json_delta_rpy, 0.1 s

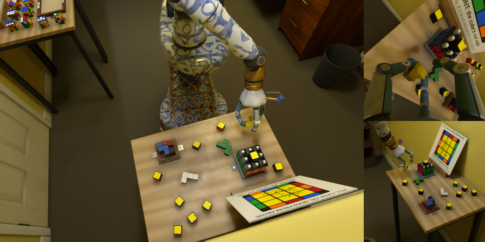R 527 185 95, 51 0 -86, 44 -86 26, 43, tips 0 -30 146, 25 14 146, -26 15 146. Camera 899 -56 879, -47 -2 -88, 9 99 -7

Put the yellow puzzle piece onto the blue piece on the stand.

{"arm": {"position": {"x": 2.3, "y": -14.3, "z": 9.8}, "rotation": {"roll": 0.0, "pitch": -1.5, "yaw": 0.5}, "grip": 0.19}}
